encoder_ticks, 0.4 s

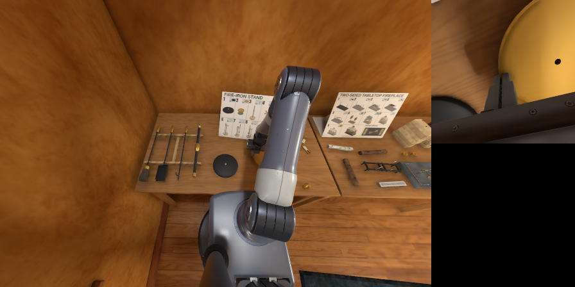R joints 13 60 99 2 22 -6, 445 -84 40, 0 1 -100, -14 -99 -1, 2. Torso joints 583. Base. Head 0 57. Camera 12 153 835, 54 0 -84, 0 -100 0
2193,2727,3172,2070,2297,1975,2,583,0,0,2048,2047,2700

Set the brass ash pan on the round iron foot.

2103,2649,3254,2042,2296,2071,0,583,0,0,2048,2046,2700
